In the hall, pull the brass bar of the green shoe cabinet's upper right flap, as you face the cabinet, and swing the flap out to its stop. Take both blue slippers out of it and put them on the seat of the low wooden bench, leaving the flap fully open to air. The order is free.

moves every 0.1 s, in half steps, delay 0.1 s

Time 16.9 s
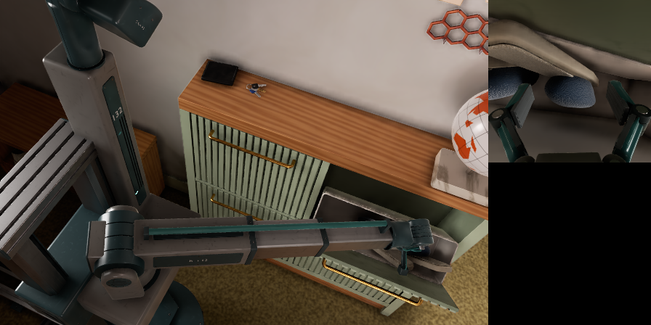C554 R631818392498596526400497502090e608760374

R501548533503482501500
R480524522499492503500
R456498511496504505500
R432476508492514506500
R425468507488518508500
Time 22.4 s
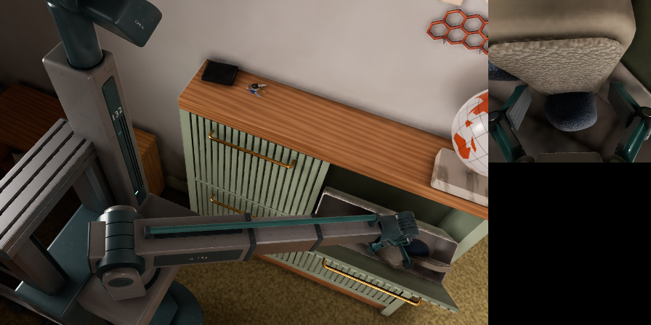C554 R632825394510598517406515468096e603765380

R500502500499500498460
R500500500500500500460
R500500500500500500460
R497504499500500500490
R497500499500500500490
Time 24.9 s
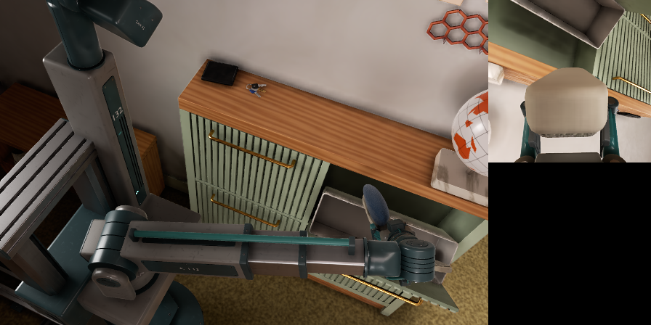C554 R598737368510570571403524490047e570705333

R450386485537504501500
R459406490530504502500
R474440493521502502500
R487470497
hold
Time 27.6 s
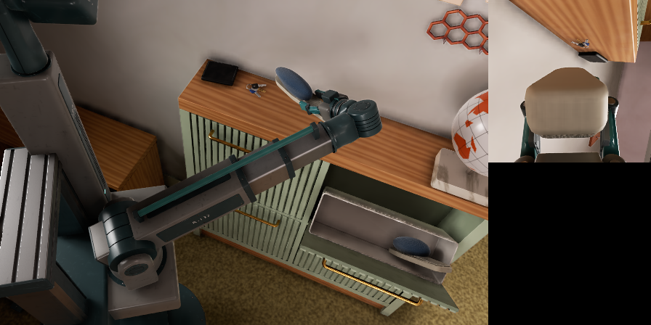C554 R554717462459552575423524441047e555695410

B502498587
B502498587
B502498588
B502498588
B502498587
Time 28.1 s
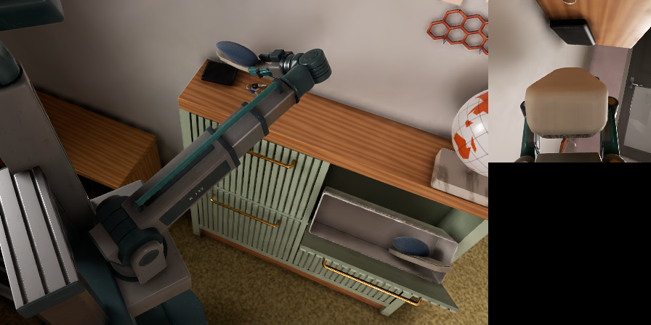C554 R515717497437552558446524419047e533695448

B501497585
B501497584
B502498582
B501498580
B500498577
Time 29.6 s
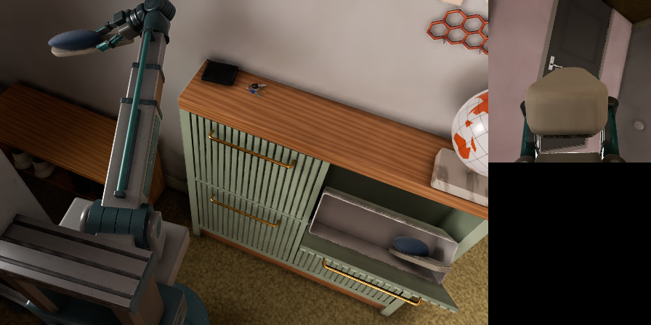C554 R394717517415552498517524404047e441694494

B500499524
B500500517
B500500511
hold
hold
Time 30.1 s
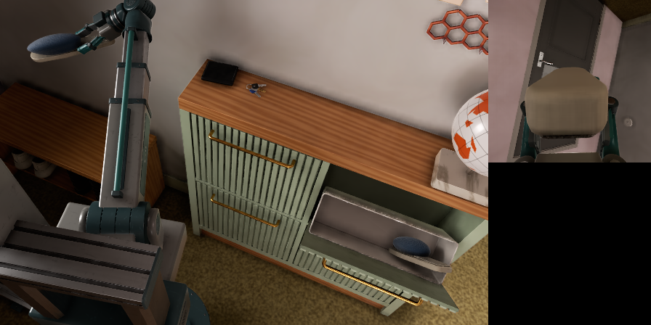C554 R381717513415552491525524406047e430695495

hold
hold
R493526504498504501500
R487556509497508499500
R478592514495512498500
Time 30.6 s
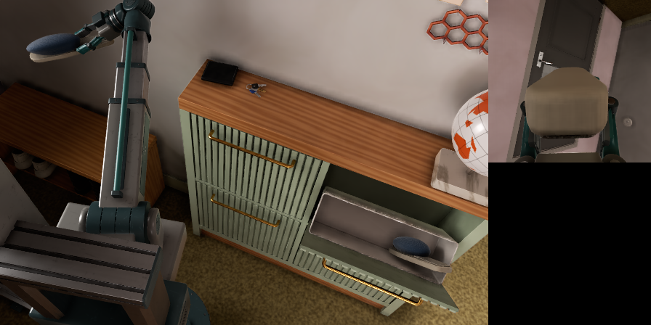C554 R381717514415552491525524406047e430695495

R474612515495514498500
R471626517494516496500
R469630518494518496500
R469630518494518496500
R471628517494518496500
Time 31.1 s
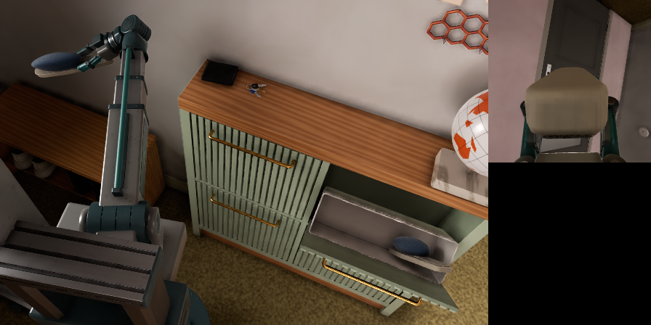C554 R375741517416554497515519403047e425714494

R471628517494516496500
R471630517494516496500
R472630519494516496500
R471630517494518496500
R469628518493518495500
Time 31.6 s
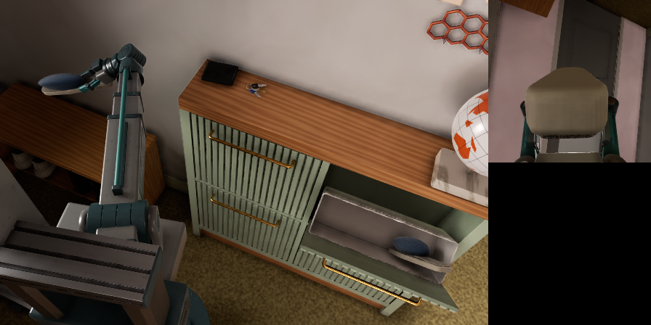C554 R369769521417556505503514401047e418737493

R469628518495518494500
R471628517495516496500
R471630517494516496500
R471630517494516496500
R471630517494516496500
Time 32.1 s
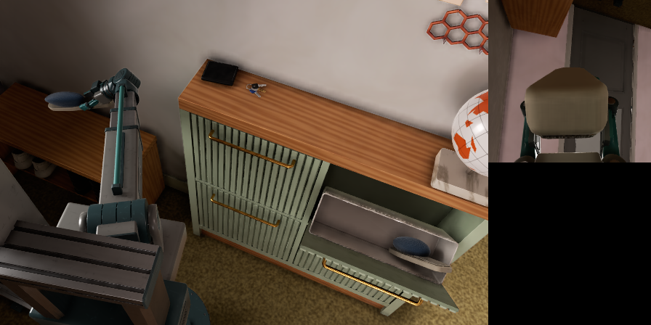C554 R362797525420559513491510401047e411759493

R471628517494516496500
R472628519494516496500
R469628518494516496500
R469630518495518496500
R471630517495518496500
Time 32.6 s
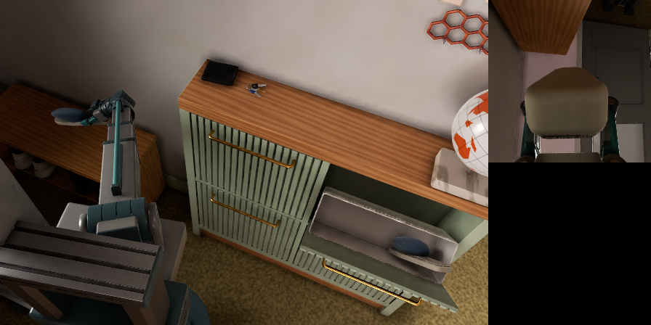C554 R355825529424562520479506402047e403782495

R471630517493516495500
R472628519493516495500
R471628517494516496500
R472624516495516496500
R478616514496514497500
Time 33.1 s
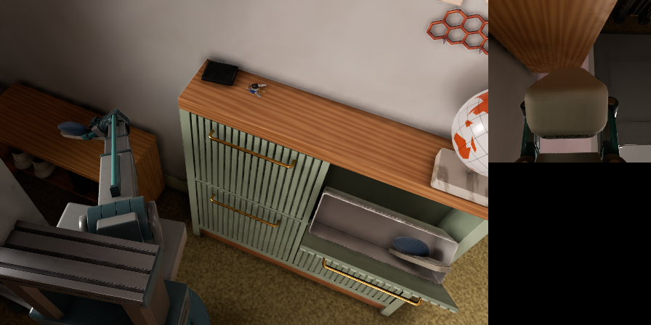C554 R349854533430566526467502406047e395805497

R484600508
R493586504498504501500
R505574497
R513568495
R518568491500500500500
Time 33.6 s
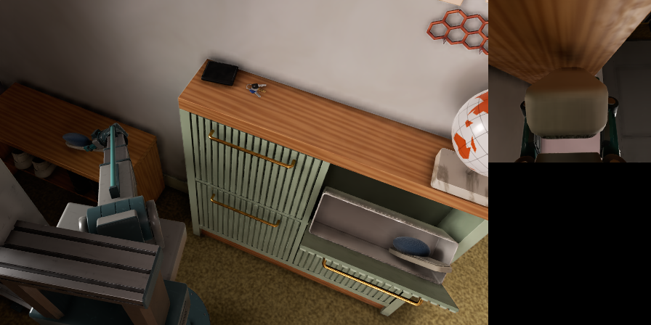C554 R346875535433568529461501408047e390824498

R518566491
R514562493
R509554495499500498540
R504536498499500498540
R498520501499500498540
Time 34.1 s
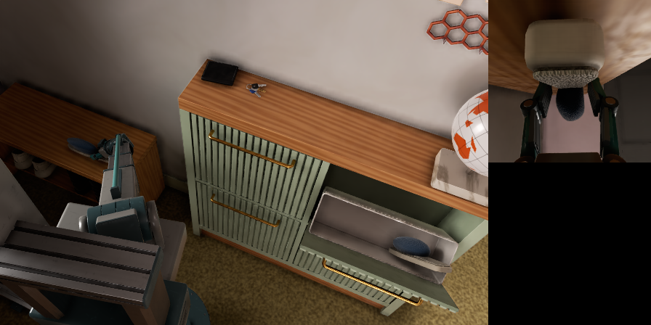C554 R349889533432567530460501408048e393836497

R496508502501500497540
R495506503
R495504503
hold
hold
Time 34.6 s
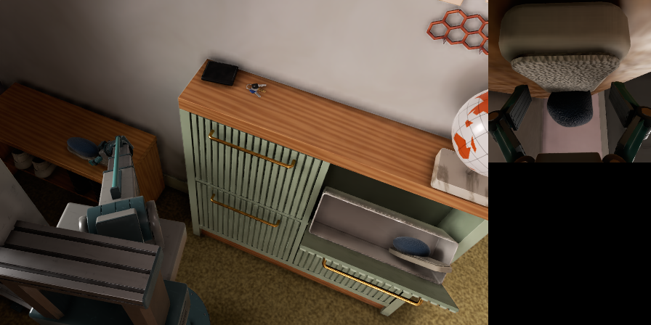C554 R349892534433568530460502408096e392838497

hold
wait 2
R520480490
R542454481
R561422469498500501500
R566398466497500499500
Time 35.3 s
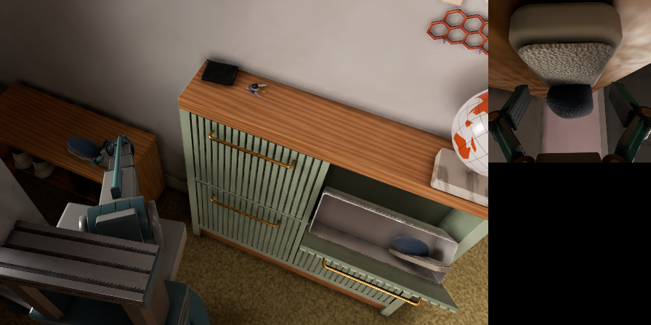C554 R352888532433568530460502408096e395836496

R564384463496498497500
R561376465496498497500
R559376465496500497500
R557374466496500497500
R558374464496500497500
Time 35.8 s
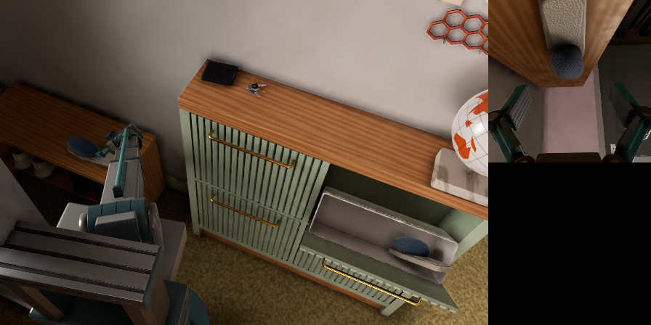C554 R366863524434570528461500408096e406812488

R558374464496500497500
R558374464495502496500
R556374465495502496500
R556374465495502496500
R556374465495502496500
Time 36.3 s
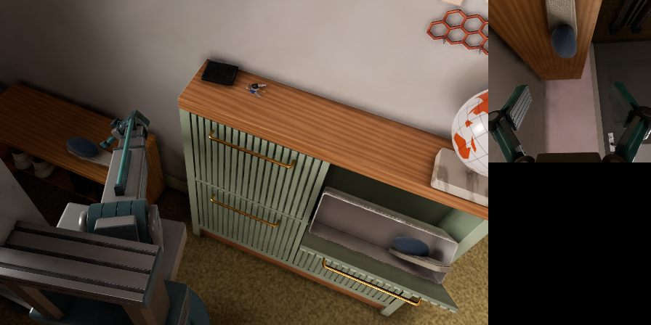C554 R378835517436573526460498408096e416787480

R558376464497502495500
R558376464496502493500
R558376464496504493500
R559376465496504493500
R561376465495506494500
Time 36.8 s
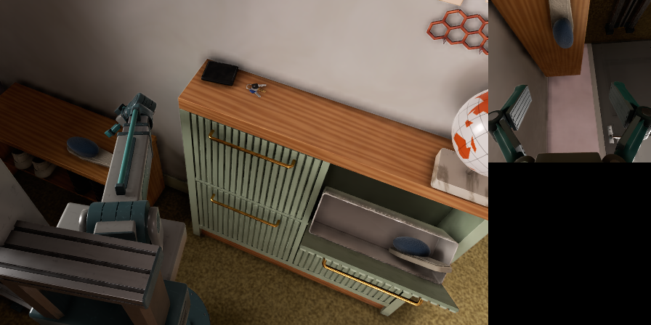C554 R391808509441576525458497409096e425762471

R565378465495506494500
R569380464494506496500
R574384464494504496500
R577386465493504499500
R581390465493506499500
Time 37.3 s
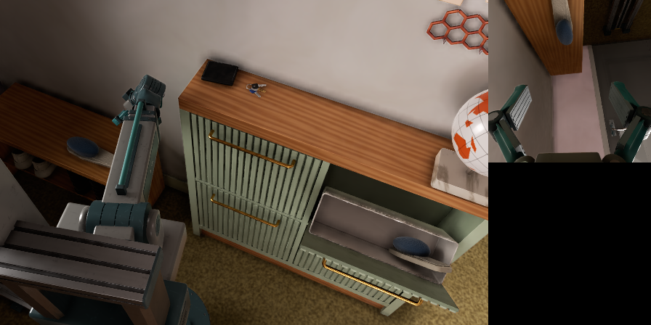C554 R405782501445580524454495411096e435739463

R586392465493506499500
R587394464491506500500
R588396462491508500500
R589398459491508500500
R593402453491510500500
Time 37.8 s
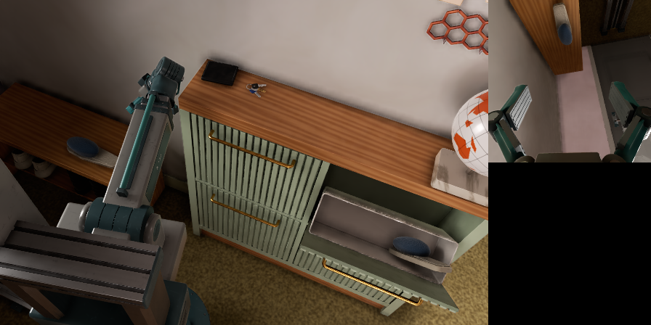C554 R424759493446581522450490414096e448719457

R596406451491512500500
R602418445490514498500
R608428443492518497500
R617446443492520497500
R624462443492522497500
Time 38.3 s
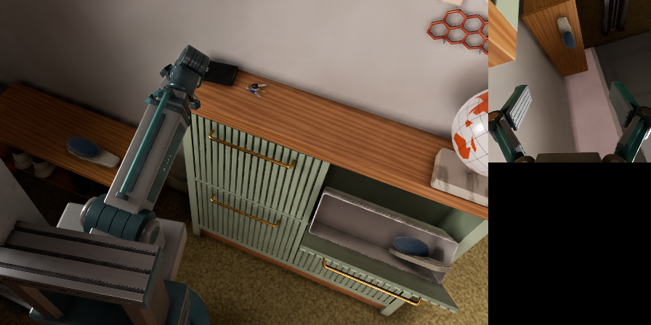C554 R445741481450583523441486421096e463703448

R629480445492524497500
R632492446495526498500
R633504443496528497500
R632512442495530496500
R631518440495530496500
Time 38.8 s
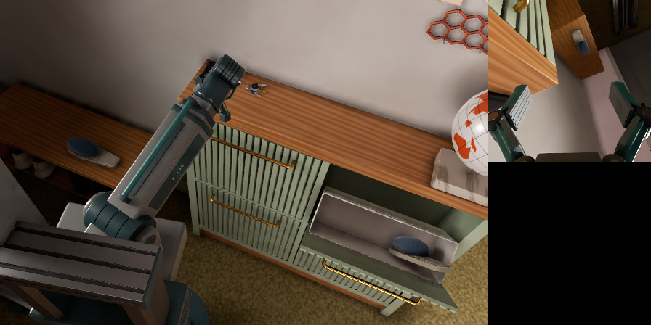C554 R473738469456585528426484434096e482699436

R631522440494530496500
R630524438494530496500
R631526435492528497500
R628526434492528497500
R627526433490526498500
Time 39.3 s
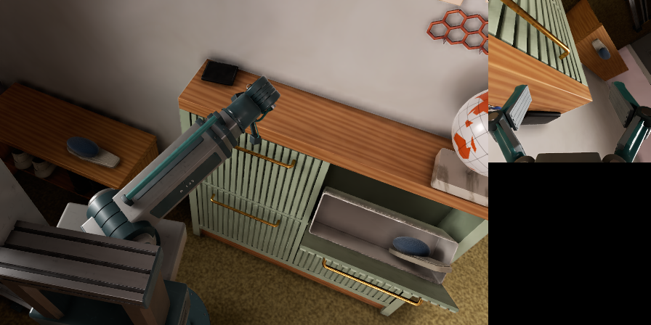C554 R500742455464587533414483453096e500701423

R627528433490526498500
R627528433490524498500
R618528437490522498500
R605526446491520500500
R572518465
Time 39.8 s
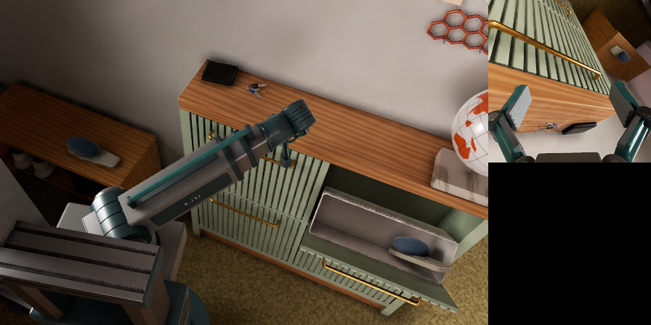C554 R526748441470589533407480470096e519704412

R538510483
hold
hold
hold
R535510484497506499500
R568518465494512501500
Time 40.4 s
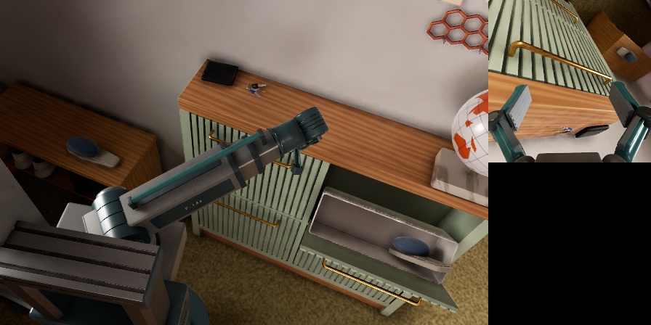C554 R532749437472590533406479475096e527705409

R600526449491516500500
R614530442491518500500
R618532440491518500500
R618536437489518501500
R617536438489516501500
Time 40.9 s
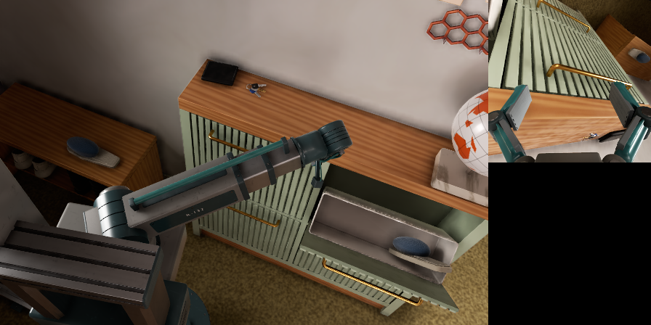C554 R551755428475592531403478486096e543708403

R617538438489516501500
R617538438491514500500
R617540438491514500500
R617540438490514498500
R617542438490514498500
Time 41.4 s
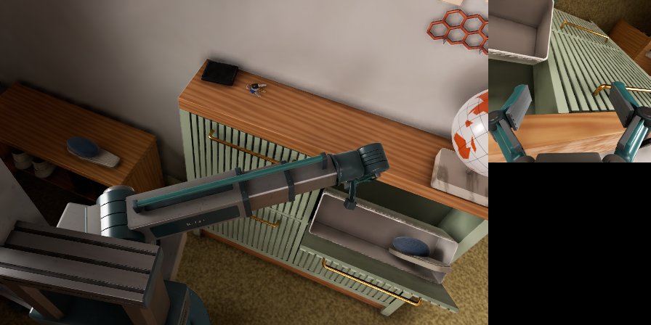C554 R577763415477593528403476498096e566714394

R615542439490512498500
R614542437490510498500
R614544437490510498500
R615544439490510498500
R615544439490510498500
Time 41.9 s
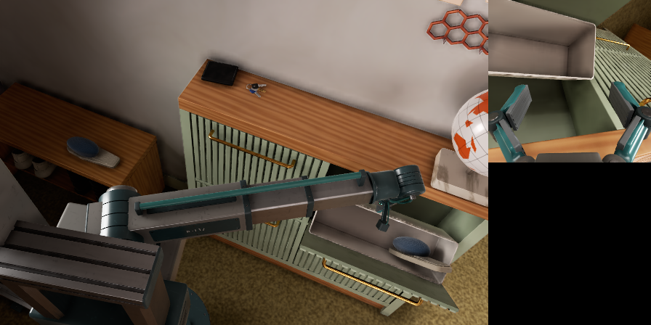C554 R601772401479595523403477509096e588720385

R615544439490508498500
R618544440490508498500
R618544440490508498500
R617544443487508497500
R617542443487506497500
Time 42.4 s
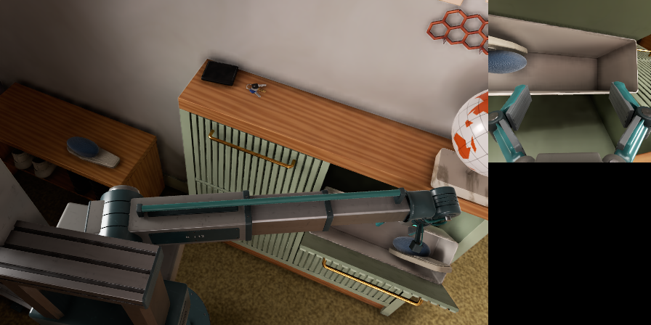C554 R626781388481597518404478517096e612727377

R618544444487506497500
R618546446487504497500
R618546449487504497500
R610544451487504497500
R595540458488504499500
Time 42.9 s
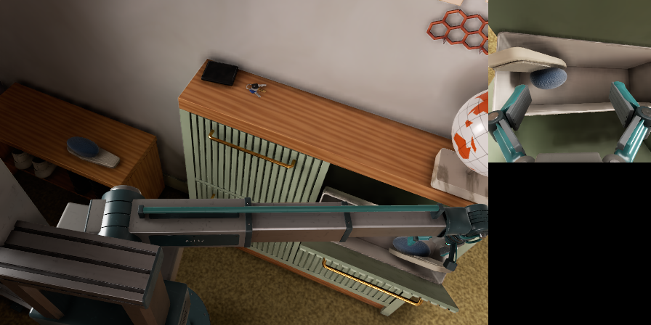C554 R651791376483598510404481522096e636735370

R576532468491504500500
R546520481
hold
hold
hold
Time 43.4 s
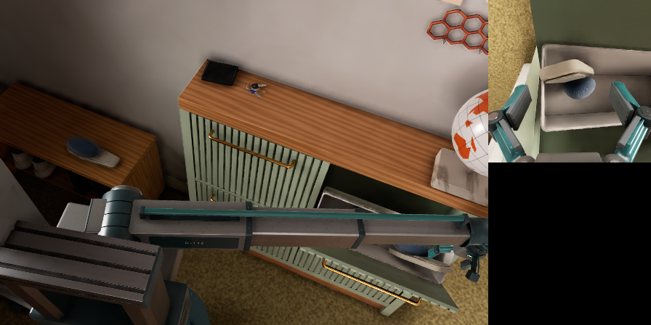C554 R666797370483598505405482525096e651740367

hold
hold
R498518501
R495536503
R490558503
R487566502
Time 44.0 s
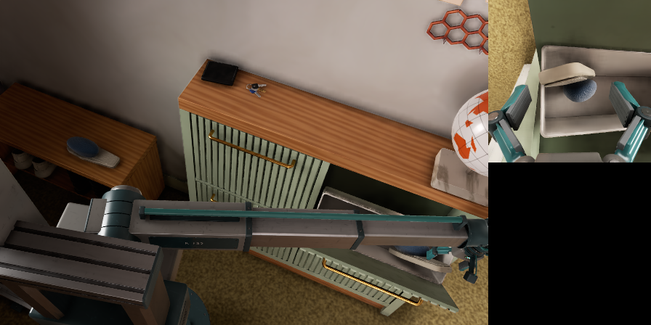C554 R666801370483598505405483525096e650743367

R479560490
R470548477
R464542465
R460540462
R458532479
